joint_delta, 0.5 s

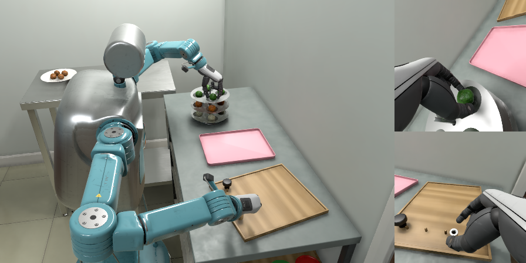R joints 103 102 -98 119 114 -37 16, 445 -354 69, 0 62 -79, 100 0 0, 18, tips 15 23 124, 15 70 126, 6 43 74. L joints 104 68 -71 129 78 -77 42, 483 238 144, 0 0 -100, -94 34 0, 17, tips 15 -25 124, 15 -69 125, 6 -44 65. Torso joints 195. Base. Camera 211 -1045 793, 13 83 -54, 99 -16 -2

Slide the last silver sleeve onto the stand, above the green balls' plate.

R471477464490496560476487t500508500i501487500m500500500 L540515540480566457482515t500511500i500489500m500500505 B500500500
